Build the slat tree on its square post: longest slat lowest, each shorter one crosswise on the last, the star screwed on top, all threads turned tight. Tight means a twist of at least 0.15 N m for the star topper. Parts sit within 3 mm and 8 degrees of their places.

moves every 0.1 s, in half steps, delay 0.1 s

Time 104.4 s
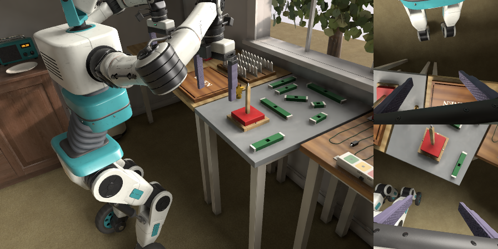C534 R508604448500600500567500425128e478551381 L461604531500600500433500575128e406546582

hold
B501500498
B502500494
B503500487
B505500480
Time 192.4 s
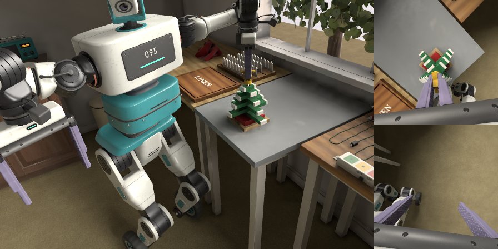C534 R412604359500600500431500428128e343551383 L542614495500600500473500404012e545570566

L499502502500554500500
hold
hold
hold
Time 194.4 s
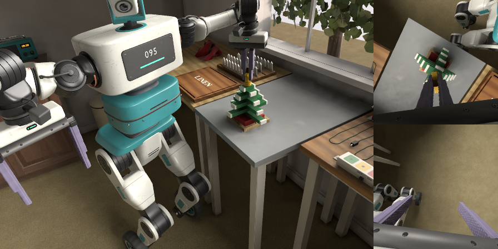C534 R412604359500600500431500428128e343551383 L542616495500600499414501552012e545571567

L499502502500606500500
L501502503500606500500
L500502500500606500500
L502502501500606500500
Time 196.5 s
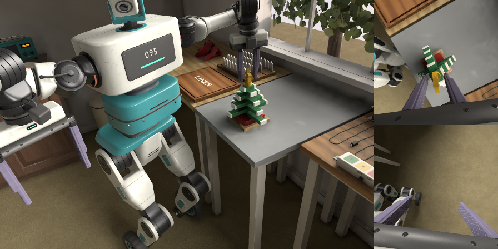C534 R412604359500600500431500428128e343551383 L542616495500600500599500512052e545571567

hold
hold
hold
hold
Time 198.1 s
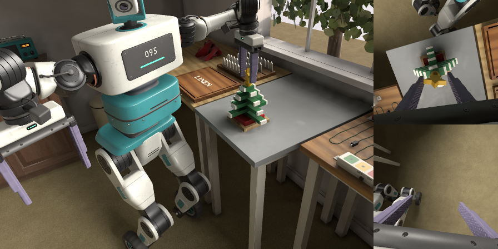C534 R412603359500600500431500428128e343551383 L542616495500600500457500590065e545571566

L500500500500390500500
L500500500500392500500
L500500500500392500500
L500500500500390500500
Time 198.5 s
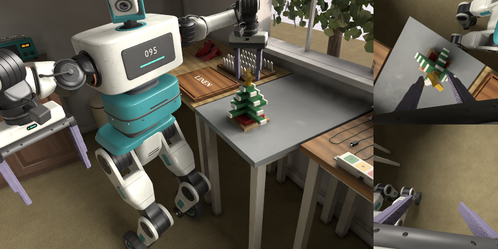C534 R412604359500600500431500428128e343551383 L542616495500600500405500530065e545571566

L500500500500390500500
L500498500500390500500
L500498500500390500500
L500500500500390500500
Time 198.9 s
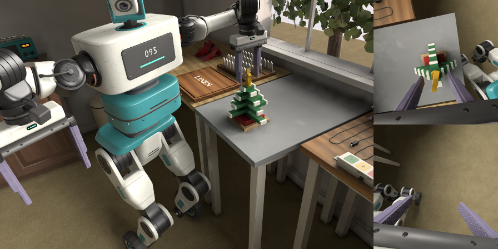C534 R412604359500600500431500428128e343551383 L542616495500600500413500450065e545571566

L500500500500390500500
L500500500500390500500
L500500500500390500500
L500500500500390500500
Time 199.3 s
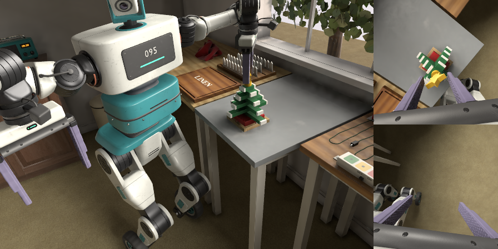C534 R412604359500600500431500428128e343551383 L541616495500600500479500402065e545571566

L500500500500390500500
Re502500501 L500500500500390500500e499494502
L500500500501392498500
L502498501500392500500
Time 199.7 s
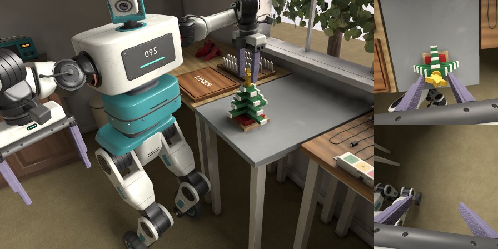C534 R412604359500600500431500428128e343551383 L542616495500600500558500418065e545571567

L500500500500398500500
L500500500500436500500
L500500500500478500500
L500500500
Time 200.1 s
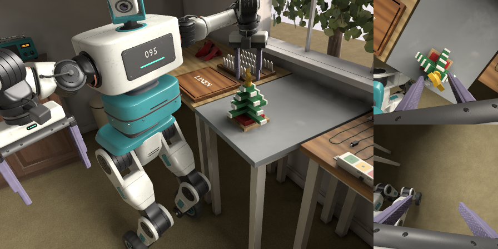C534 R412604359500600500431500428128e343551383 L542616495500600500593500464065e545571567

hold
L500500500502500501460
L500500500502500501460
L500500500500500500460
hold
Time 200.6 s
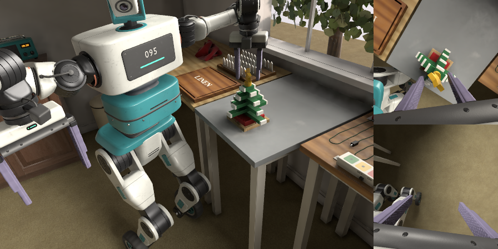C534 R412604359500600500431500428128e343551384 L542616495500600500593500464065e545571566

hold
L500500500500500500462
hold
hold
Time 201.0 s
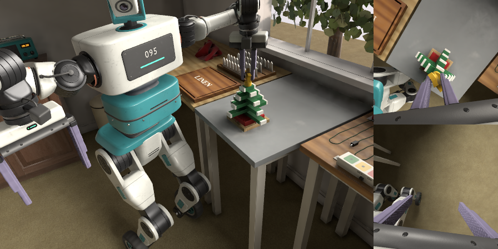C534 R412604359500600500431500428128e343551384 L542616495500600500593500464025e545571566

hold
hold
L498500499500508500500
L498500499500546500500
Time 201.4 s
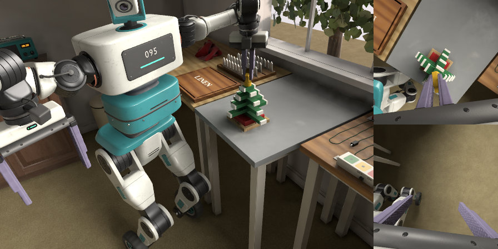C534 R412604359500600500431500428128e343551383 L542616495500600500593500464012e545571566

L498500499500588500500
L500500500500606500500
L500500500499610502500
L500502500499610502500
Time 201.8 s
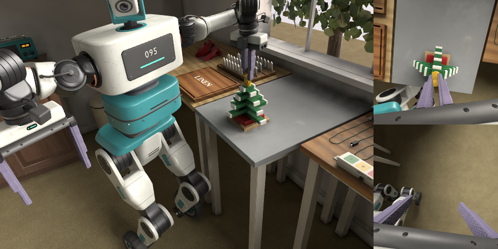C534 R412604359500600500431500428128e343551383 L542616495501600500561500421012e545571566

L498500499500610500500
L497500501500610500500
L499502502500610500500
Re499500502 L499502502500610500500e498494503
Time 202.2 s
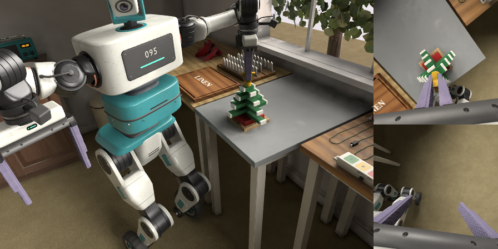C534 R412604359500600500431500428128e343551383 L542616494500600500483500401012e545571566

L499502502502610501500
L499502502502610501500
L499502502500612500500
L499502502500612500500
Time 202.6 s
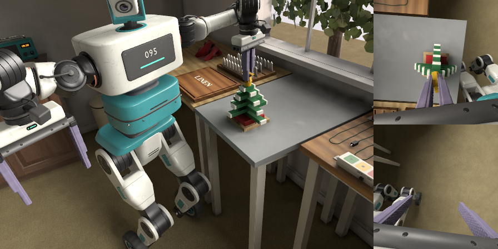C534 R412604359500600500431500428128e343551384 L542616494500600500416500446012e545571566

L499502502500610500500
L502502501500610500500
L502502501500610500500
L502502501500610500500
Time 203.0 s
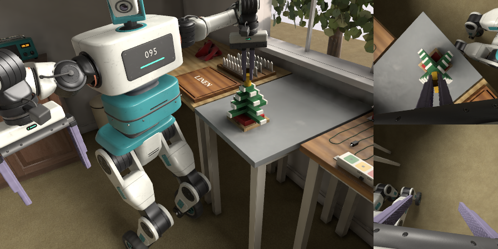C534 R412604359500600500431500428128e343551384 L542616494500600500403500526012e545571566

L502502501500610500500
L502502501500610500500
L502502501500610500500
L502502501500610500500
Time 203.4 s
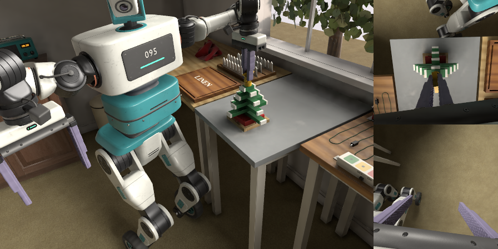C534 R412604359500600500431500428128e343551384 L542616494500600500454500589012e545571566

L502502501500610500500
L502502501500610500500e499496502
Re499508497 L502502501500610500500
L500502500500610500500e500498500
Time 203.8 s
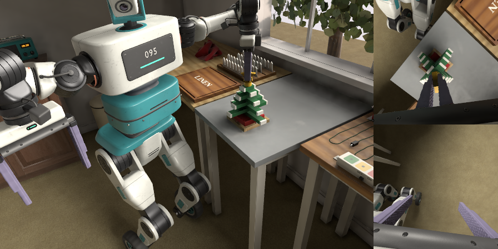C534 R412604359500600500431500428128e343550384 L542616495500600500534500594012e545571566

L501502498500610500500
L503502499500610500500
L500502500500602500500
L500502500500564500500
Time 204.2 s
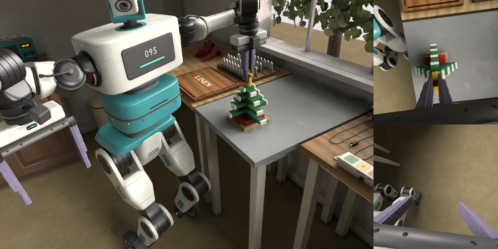C534 R412603359500600500431500428128e343551383 L542616495500600500592500538012e545571566

L500502500500524500500
hold
hold
L500502500500498500540
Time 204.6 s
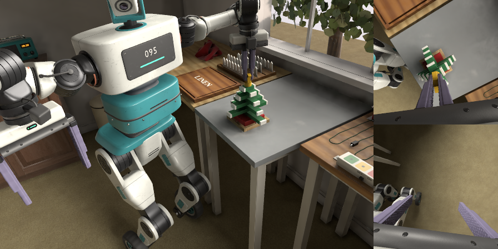C534 R412604359500600500431500428128e343551383 L542616495500600500600500510012e545571566

L500502500500498500540
L500502500500500500540
L500502500500500500540
L501502498500498500539
hold
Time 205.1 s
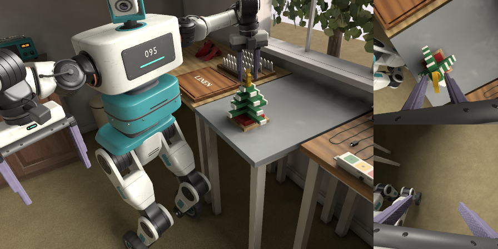C534 R412604359500600500431500428128e343551383 L542616495500600500600500510058e545571566

hold
hold
L500498500500492500500
L500498500500454500500
L500500500500414500500
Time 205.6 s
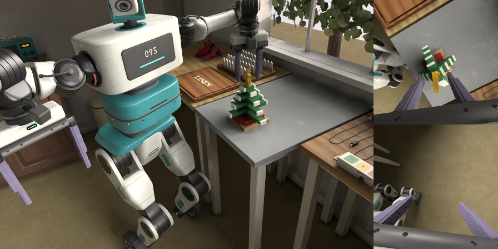C534 R412604359500600500431500428128e343551383 L542616495500600500599500513065e545571566

L500500500500394500500
L500500500500390500500
L500500500500390500500
L500500500500390500500
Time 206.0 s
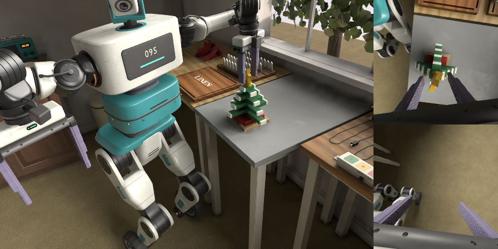C534 R412604359500600500431500428128e343551383 L542616495500600500566500575065e545572566

L500500500500390500500
L500500500500390500500
L500500500500390500500
L500500500500392500500
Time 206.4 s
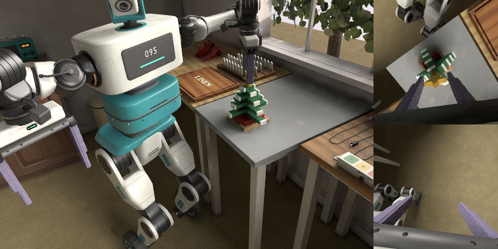C534 R412604359500600500431500428128e343551383 L542616495500600500499500600065e545572566

L500500500500392500500
L500500500500390500500
L500500500500390500500
L498500499500390500500
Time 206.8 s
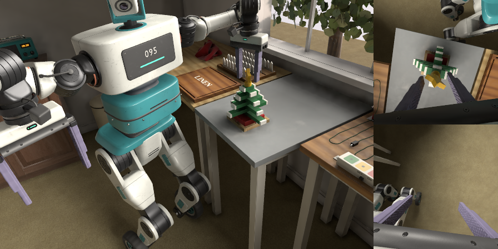C534 R412604359500600500431500428128e343551383 L542616495500600500420500559065e545572566

L498500499500390500500
L500500500500390500500
L500500500500390500500
L500500500500390500500e498494506
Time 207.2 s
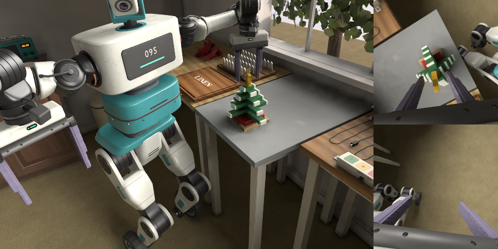C534 R412604359500600500431500428128e343551383 L542616495500600500402500481065e545572566

L500500500500390500500
L500500500501390498500
L500500500501392498500
L500500500500392500500
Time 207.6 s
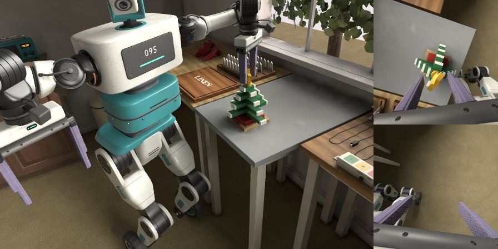C534 R412604359500600500431500428128e343550383 L542616495500600500440500420065e545571566

L499500502500390500500
L500500500500390500500
L500500500500390500500
L500500500500390500500
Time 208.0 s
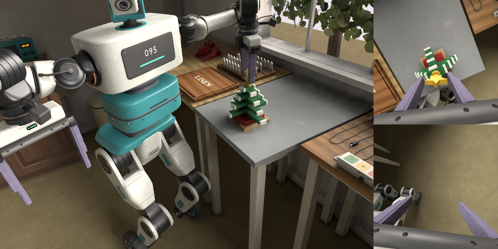C534 R412604359500600500431500428128e343550383 L542616495500600500527500404065e545571566

L500500500500390500500
L500500500500398500500
L500498500500436500500
hold
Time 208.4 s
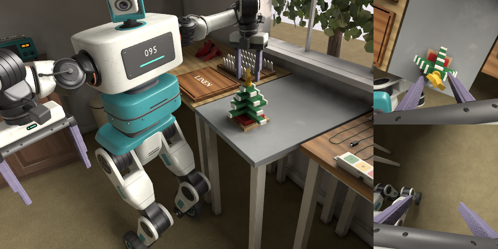C534 R412604359500600500431500428128e343550383 L542616495500600500588500453065e545571566

hold
L500500500500500500500
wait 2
L500500500500500500460
L500500500500500500460
L500500500500500500460
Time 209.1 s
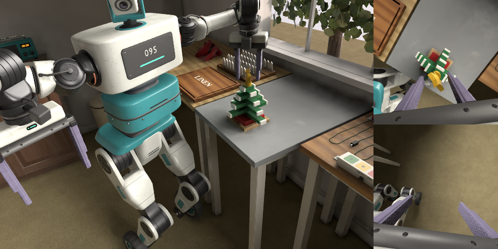C534 R412604359500600500431500428128e343550383 L542616495500600500593500463065e545571566

hold
L500500500500500500460
L500500500500500500478
hold
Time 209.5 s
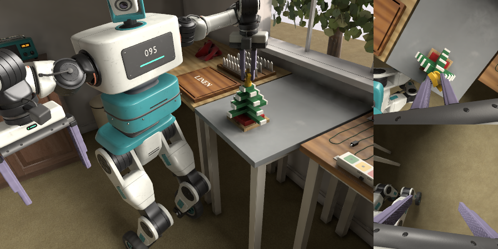C534 R412604359500600500431500428128e343550383 L542616495500600500593500463025e545571566

hold
hold
hold
L500502500500508500497
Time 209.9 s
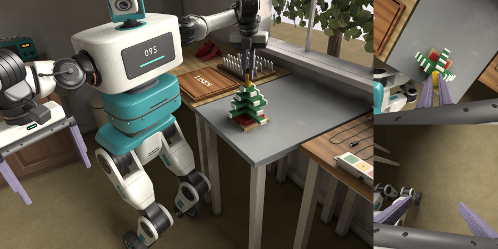C534 R412604359500600500431500428128e343550383 L542616495500600500593500463012e545571566

L500502500500546500500
L500502500500588500500
L500502500500606500500
L500502500500610500500
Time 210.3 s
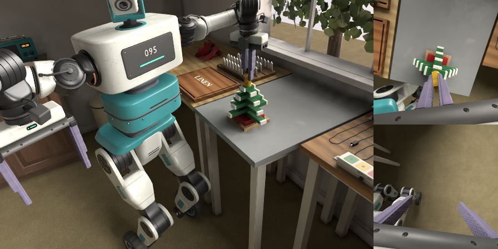C534 R412604359500600500431500428128e343550383 L542616495500600500568500426012e545571566

L500502500500610500500
L500502500500610500500
L500502500500610500500
L500502500500610500500
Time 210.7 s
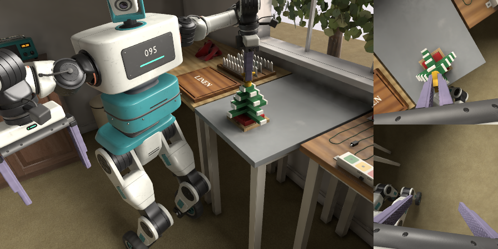C534 R412604359500600500431500428128e343550383 L542616495500600500492500400012e545572566

L500502500500610500500
L499502502500610500500
L499502502500610500500
L499502502500610500500
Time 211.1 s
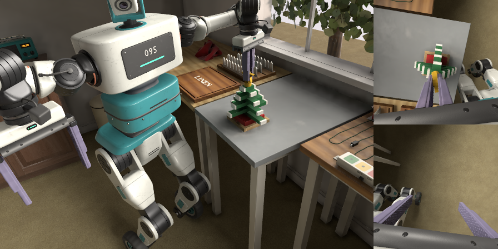C534 R412604359500600500431500428128e343550383 L542616494500600500421500439012e545572566

L500502500500610500500
L500502500500610500500
L500502500500610500500
L499502502500610500500e498496506
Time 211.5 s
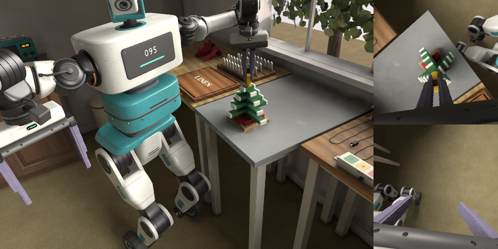C534 R412604359500600500431500428128e343550383 L542616494500600500401500517012e545573565

L501502503500610500500
L502502501500610500500
L502502501500610500500
L502502501500610500500
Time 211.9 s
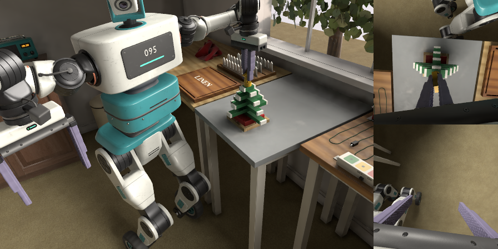C534 R412604359500600500431500428128e343550383 L542616494500600500446500584012e545572566

L500502500500610500500
L500504500500610500500
L502504501500610500500
L502504501500610500500
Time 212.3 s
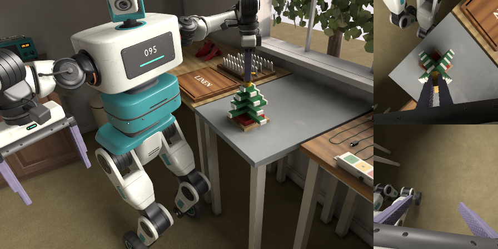C534 R412604359500600500431500428128e343550383 L542616495500600500525500597012e545573566

L500504500500610500500e502496501
L500504500500610500500
L500504500500610500500
L500504500500602500500
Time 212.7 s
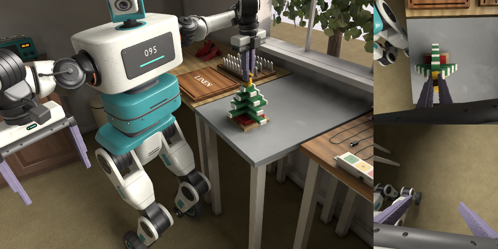C534 R412604359500600500431500428128e343550383 L542616495500600500588500547012e545572566

L500504500500564500500
hold
hold
L500504500500500500500
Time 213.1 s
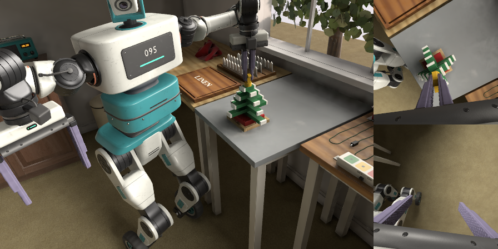C534 R412604359500600500431500428128e343550383 L542616495500600500599500510012e545573566

hold
L500504500500500500540
L500504500500498500540
L500504500500498500540
L500504500500498500540
L500504500500500500540
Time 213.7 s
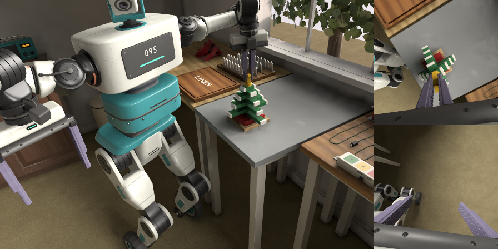C534 R412604359500600500431500428128e343550383 L542616495500600500600500510012e545573566

L500500500500500500537
hold
hold
hold
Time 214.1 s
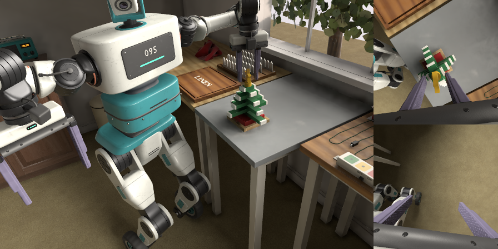C534 R412603359500600500431500428128e343550383 L542616495500600500600500510052e545573566

hold
L500500500500492500500
L500500500500458500500
L500500500500420500500
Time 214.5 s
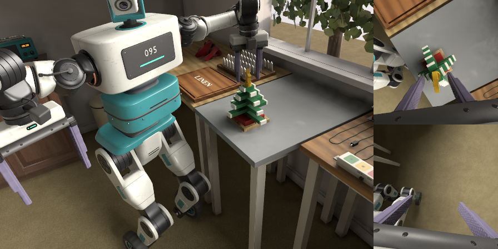C534 R412604359500600500431500428128e343550383 L542616495500600500599500512065e545573566

L500500500500402500500
L500500500500400500500
L500500500500400500500
L500500500500400500500
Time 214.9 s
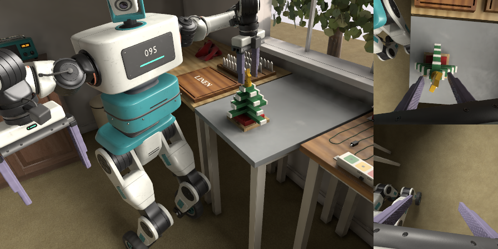C534 R412604359500600500431500428128e343550383 L542616495500600500571500571065e545573566

L500500500500400500500
L500500500500400500500
L500500500500400500500
L500500500500400500500
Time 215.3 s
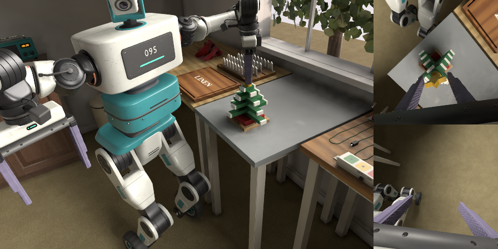C534 R412604359500600500431500428128e343550383 L542616495500600500503500600065e545573566

L500500500500400500500
L500500500500400500500
L501500498500398500500
L501500498500406500500e499492504
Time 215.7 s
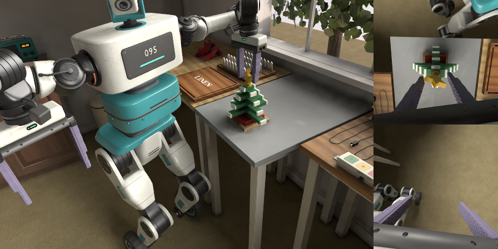C534 R412604359500600500431500428128e343550383 L542616495500600500433500575065e545573565

L500500500498442499500
L499500502498480499500
hold
hold
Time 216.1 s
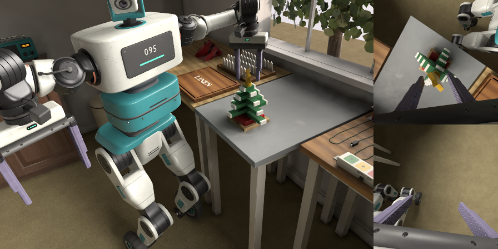C534 R412603359500600500431500428128e343550383 L542616495500600500407500538065e545572566

L501500498500500500460
L500500500500500500460
L500500500500500500460
hold
L500500500500500500460
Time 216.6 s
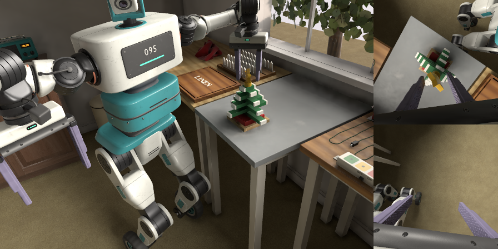C534 R412604359500600500431500428128e343550383 L542616495500600500407500538051e545572566

L500500500500500500480
hold
hold
hold
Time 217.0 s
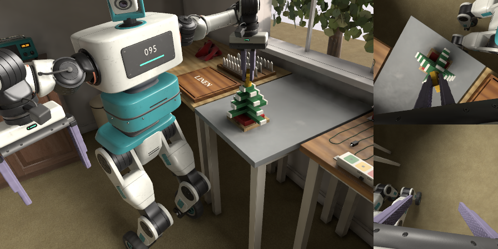C534 R412604359500600500431500428128e343550383 L542616495500600500407500538012e545572566

hold
L500500500500508500497
L500500500500548500500
L500500500500590500500
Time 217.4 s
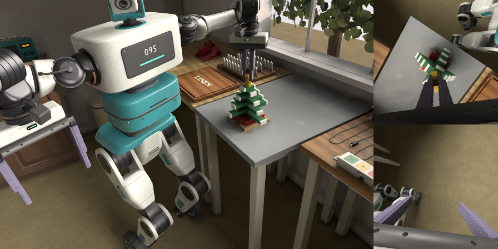C534 R412604359500600500431500428128e343550383 L542616495500600500408500540012e545572566

L500500500500608500500
L500500500500612500500
L500500500500614500500
L500500500500614500500
